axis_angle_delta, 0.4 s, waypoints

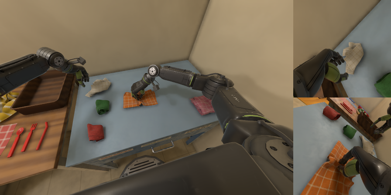R 506 -74 839, -1 0 -100, 6 100 0, 0, tips 16 37 124, 22 50 126, 7 50 125, -12 47 122, -28 49 109. L 631 226 942, -15 3 -99, -97 17 15, 37, tips 15 -20 124, 21 -73 125, 4 -73 125, -13 -74 122, -27 -75 110. Base. Head -15 52. Camera 97 -19 1375, 59 -16 -79, -26 -97 0

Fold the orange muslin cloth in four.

right position: -0.1 -0.1 2.9; rotation: -0.25 0.97 0.04 0.1; thumb: 0.5 4.2 -2.4; index: -0.4 -2.6 -1.4; middle: -0.3 -1.2 -0.7; ring: 0.0 0.1 0.0; little: 0.0 0.1 0.0
left position: 0.0 0.0 0.0; gripper: 3.7; thumb: 0.0 0.0 0.0; index: 0.0 0.0 0.0; middle: 0.0 0.0 0.0; ring: 0.0 0.0 0.0; little: 0.0 0.0 0.0
base: 0.0 0.0 0.0
head: -0.1 0.0
